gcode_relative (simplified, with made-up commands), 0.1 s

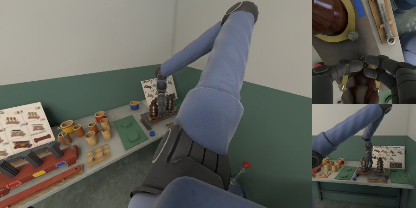R 324 -782 88, 0 0 -100, -48 88 0, 3, tips 0 -14 158, 15 12 161, -15 10 160. Base. Head -68 32. Camera 85 -91 640, 32 -78 -53, -93 -38 0

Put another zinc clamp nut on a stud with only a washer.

G91 G1 X0.0 Y-0.1 Z1.5 A0.0 B0.0 C0.0 S0.2
